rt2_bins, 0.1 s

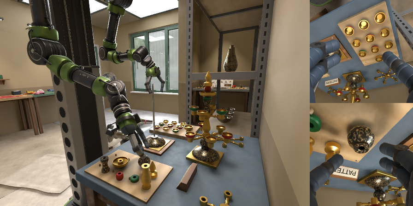R 457 -167 66, 35 24 -91, -56 83 0, 51, tips 0 -35 145, 12 33 147, -12 33 147. L 285 224 234, 18 -10 -98, 50 87 0, 60, tips 0 39 145, 12 -38 146, -12 -38 146. Base. Camera 748 -556 333, -51 84 -19, 86 51 -3

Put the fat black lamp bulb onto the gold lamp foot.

0 128 128 126 128 128 128 151 128 128 128 128 128 128 128 128 128 128 128 128 128 128 128 133 128 128 128 128 128 128 128 128 128 128 128 128
